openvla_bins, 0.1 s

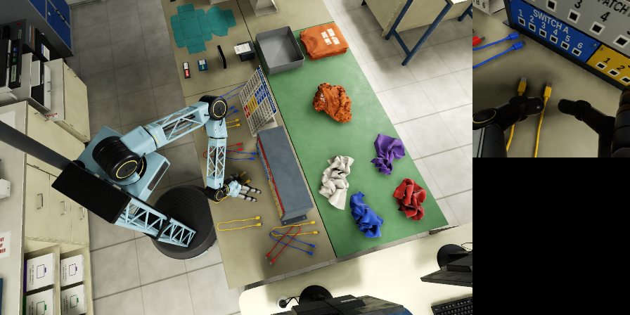R 51 157 1663, 62 -13 77, 67 61 -43, 20, tips 0 -23 158, 30 120 162, 0 21 160, -30 125 157. Camera 1659, -5 -37 -93

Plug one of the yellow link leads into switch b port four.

130 127 132 128 128 129 34 128 128 128 128 128 128 128 128 128 128 128 128
